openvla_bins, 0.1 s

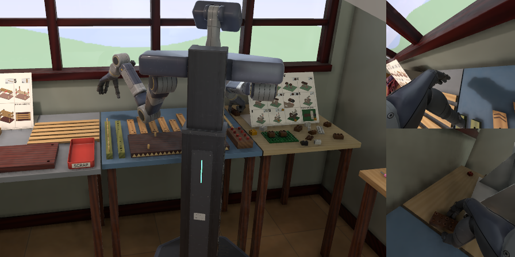R 252 -107 2269, -16 74 65, 92 -13 37, 42, tips 15 18 124, 24 75 125, 6 76 125, -10 40 66, -21 39 60. L -444 -187 2027, -2 92 39, 78 26 -57, 96, tips 15 12 123, 21 -106 124, 4 -106 125, -13 -107 122, -28 -104 102. Base. Camera 804, 3 -92 -39

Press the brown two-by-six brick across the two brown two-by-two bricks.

128 128 128 128 128 128 36 128 129 128 128 127 128 128 127 128 128 128 128 128 128 128 128 128 128 128 128 128 255 128 128 128 128 128 128 128 128 128 128 128 128 128 128 128 128 128 128
